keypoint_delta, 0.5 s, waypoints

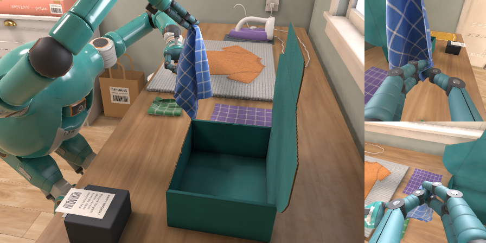R 26 245 931, 75 64 13, 17 0 -99, 0, tips 0 2 143, 12 2 146, -12 -8 142. L -11 423 1008, 12 26 -96, -99 1 -13, 0, tips 0 4 145, 12 -3 146, -12 -3 147. Base. Camera 1382, 0 53 85, 100 0 0

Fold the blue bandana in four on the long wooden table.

R494498469487506524494505517t500523483i500476486m500486491 L503470496490522507491522505t500471480i500524486m500525485
